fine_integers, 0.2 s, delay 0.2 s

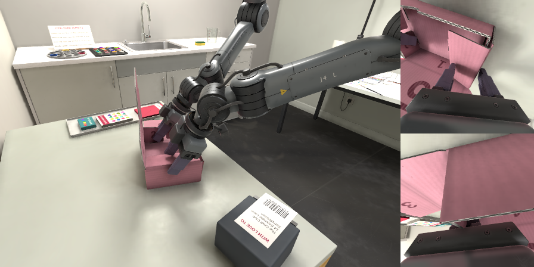R 368 -142 25, 61 3 -79, -4 100 0, 7. L 337 70 76, 44 -23 -87, -4 96 -28, 54. Base. Camera 379 541 441, -21 -83 -51, -98 22 4
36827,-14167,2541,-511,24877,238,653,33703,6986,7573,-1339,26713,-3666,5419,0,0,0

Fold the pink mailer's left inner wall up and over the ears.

36082,-14295,1515,-519,24691,229,0,33447,7173,5155,-863,26963,-1568,4428,-16,16,1
